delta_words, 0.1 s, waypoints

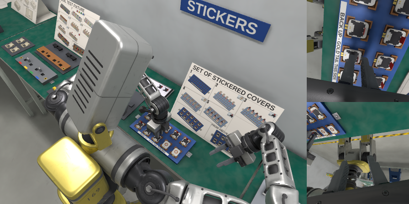R 233 739 354, -67 74 -5, 49 39 -78, 39. L 24 859 537, 0 100 0, 68 0 74, 14. Base. Camera 899, 0 76 65, 100 0 0

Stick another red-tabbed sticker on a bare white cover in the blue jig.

R right 0 tipaway 0 L right 1 up 18 away 21 cw 10 B500500500
